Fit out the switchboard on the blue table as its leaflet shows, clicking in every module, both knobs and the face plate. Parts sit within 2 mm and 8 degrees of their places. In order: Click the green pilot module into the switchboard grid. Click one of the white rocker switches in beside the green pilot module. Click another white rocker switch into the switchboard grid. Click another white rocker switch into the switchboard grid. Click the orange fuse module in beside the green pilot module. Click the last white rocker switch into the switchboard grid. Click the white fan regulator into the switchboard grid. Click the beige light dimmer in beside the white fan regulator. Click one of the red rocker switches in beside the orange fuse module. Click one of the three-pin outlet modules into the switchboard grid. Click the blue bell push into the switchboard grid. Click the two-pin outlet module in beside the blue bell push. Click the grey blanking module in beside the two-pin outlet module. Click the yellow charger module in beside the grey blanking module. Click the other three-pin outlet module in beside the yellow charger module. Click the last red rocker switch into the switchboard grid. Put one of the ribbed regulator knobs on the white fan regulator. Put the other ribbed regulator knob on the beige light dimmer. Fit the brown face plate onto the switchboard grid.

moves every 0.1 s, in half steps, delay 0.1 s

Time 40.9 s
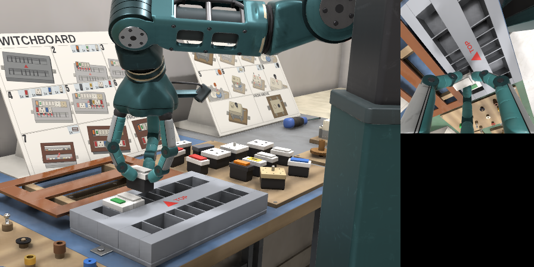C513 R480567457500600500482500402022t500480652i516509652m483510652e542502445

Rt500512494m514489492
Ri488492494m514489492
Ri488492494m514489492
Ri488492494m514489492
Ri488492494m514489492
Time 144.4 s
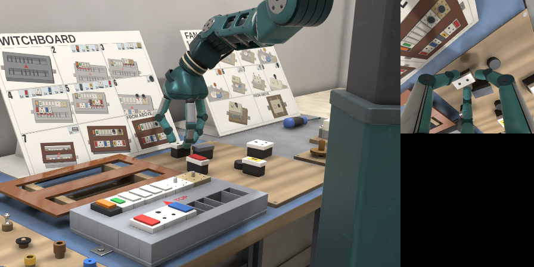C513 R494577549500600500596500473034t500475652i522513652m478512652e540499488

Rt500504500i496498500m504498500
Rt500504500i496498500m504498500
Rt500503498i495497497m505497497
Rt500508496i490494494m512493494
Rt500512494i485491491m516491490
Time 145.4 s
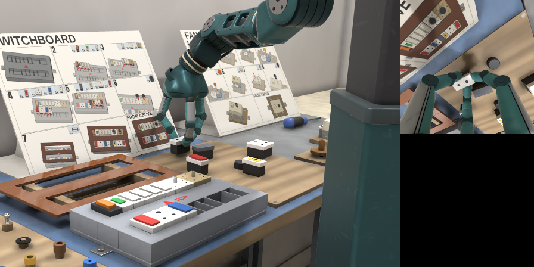C513 R494575549500600501596500474023t500479652i516509651m483510652e540500488

R499440480500494500500t500508496m511493494
R502456457500486500500t500510496i490494496m512492494
R502476426500474500500t500511495i489493494m514491492
R503494401497464499500i488493494m514491492
R503502381497454499500t500511495m514491492
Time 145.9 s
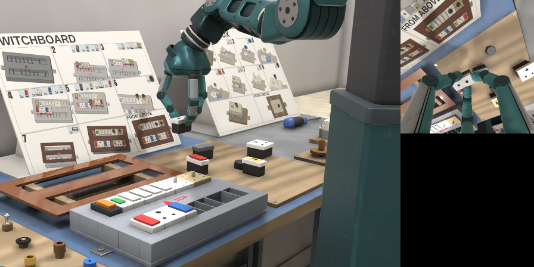C513 R494562541499600501598501483022t500480652i516509651m483510652e544505479

R503502372499450498500m514491492
R503500368500446500500
R503500368498442501500
R504502369497440499500m514490492
R504502369497438499500m514490492
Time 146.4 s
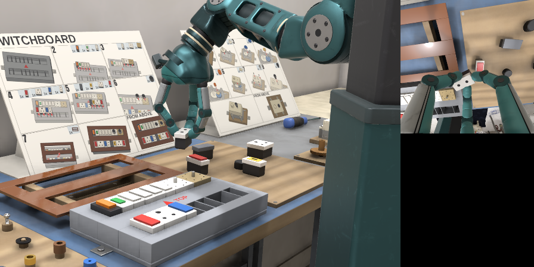C513 R495562508499600501596500527022t500480651i516509651m483510651e552512460

R502502370497434499500m514490492
R501502369497430499500m514490492
R503502368497426499500m514490492
R504504369498422501500i489493494m514490492
R503514381498426501500i489493494m514490492
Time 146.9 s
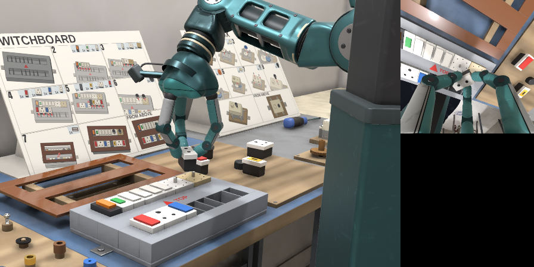C513 R496563475500600501564499577022t500480651i516509651m483510651e559513449

R502524399497436499500i489493494m514490492
R500524427497452499500i489493494m514490492
R498518454497470499500i489493494m513490492
R499508479498486501500i489493494m513490492
Rt500508497i494496497m509492495
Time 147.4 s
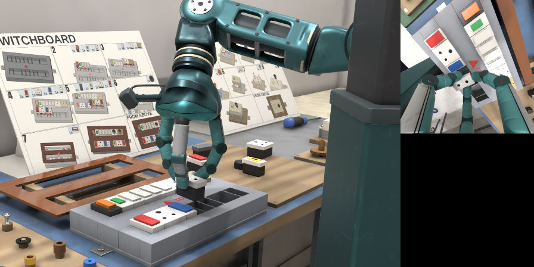C513 R496567452500600501520499598022t500480651i516509651m483510651e562513447

Ri494496497m508492495
Ri494495497m509492495
Ri494495497m509492495
Ri494495497m509492495
Ri494495497m509492495
Ri494495497m509492495
Ri494495497m509492495
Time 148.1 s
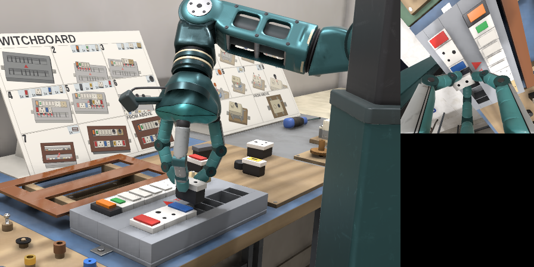C513 R496567451499600500518500598023t500480652i516509651m483510652e562513447

Ri494495497m508492495
R500502500499498498500t500508496i494495497m508492495
R500506500496498497500i494495497m508492495
R500512500494498496500i494495497m509491495
R500516500495498498500i494495497m509491495
R500518500i494495497m509491495
R500518500i494495497m509491495
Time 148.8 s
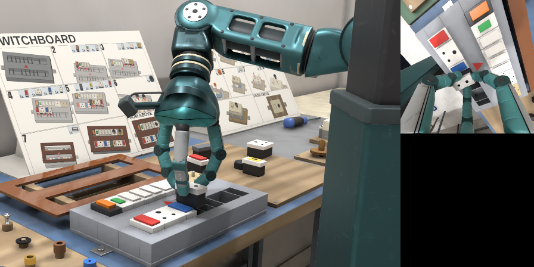C513 R496569451501600497517503599023t500480651i516509651m483510651e560513447

R503516501i494495497m509491495
R502510499i494495497m509491495
R500504500i494495497m509491495
Ri494495497m509491495
Ri494496497m509491495
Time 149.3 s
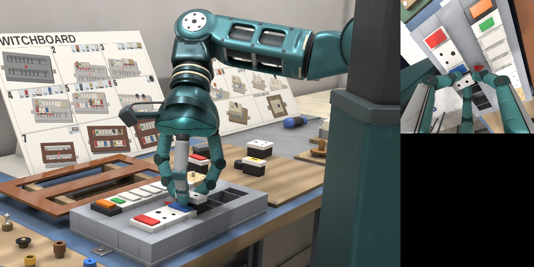C513 R496573451501600497516503599023t500480651i516509651m483510651e560513447

Rt500506497i496497498m507493496
Rt500502499i499499499m502498499
Rt500499500i501500500m499500500
Rt500499500m499501500
Rt500498500i501501500m499501500
Ri502501500m499501500
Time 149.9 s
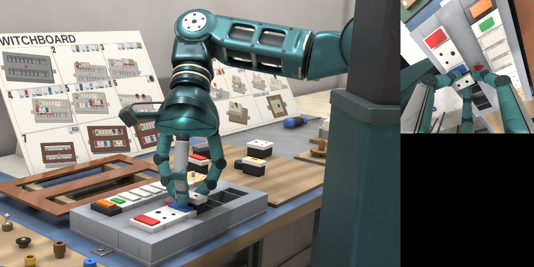C513 R496572451501600497516503599026t500478652i517510651m481511652e560513447

hold
hold
R500498500t500499500i502501500m498501500
R500488500t500498501i503502501
R500478500t500501501i499500501m502499501
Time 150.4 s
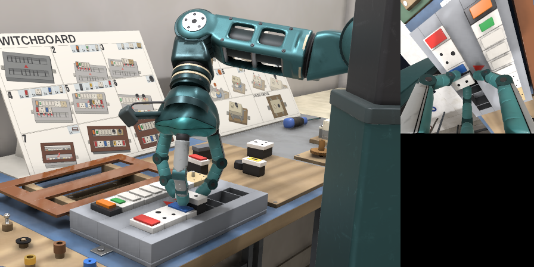C513 R496572451501600497516503599030t500476652i520511651m479512652e560513447

R502478499503500501500t500503501i497499501
R505484496505500502500t500505500m504498500
R506492495t500505500i496498500m505497500
R506496495t500505500i495497500m505497500
R505498496t500505500m505497500
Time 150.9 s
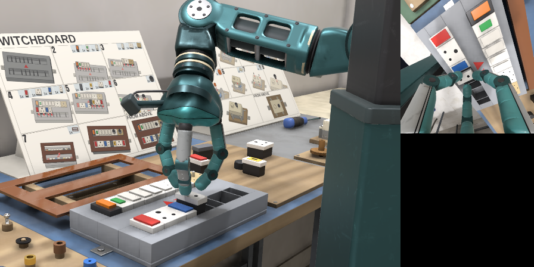C513 R497568450500600499516500599022t500481652i517510653m484509653e562513447

R505500496t500505500i495497500m505497500
R503502496t500505500i495497500m505497500
R503504496t500505500i495497500m505497500
R504504498t500505500i495497500m505497500
R502506499t500505500i495497500m505497500
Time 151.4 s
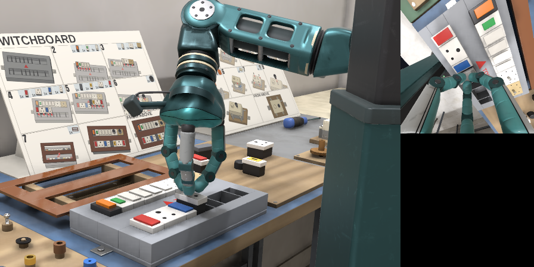C513 R498568449500600499516501599004t500490653i509505653m491505653e563513446

R500512500t500505500i495497500m505497500
R500516500502500499500t500503498i495497497m505497497
R500520500t500505497i493496496m507496496
R500522500m507496496
R498524501t500505498
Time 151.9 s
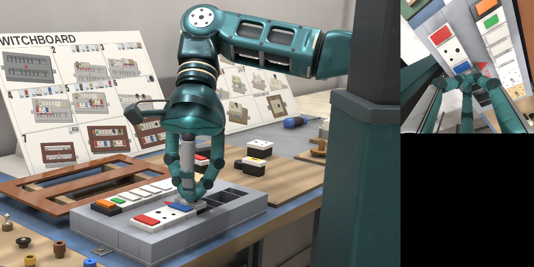C513 R498572449501600500516500599000t500492652i507504653m494504653e563513446

R498530501m507496497
R498524501
R500522500t500509496i489494494m512493494
Rt500519490i477487484m523487484
Rt500527482i468481472m533481471
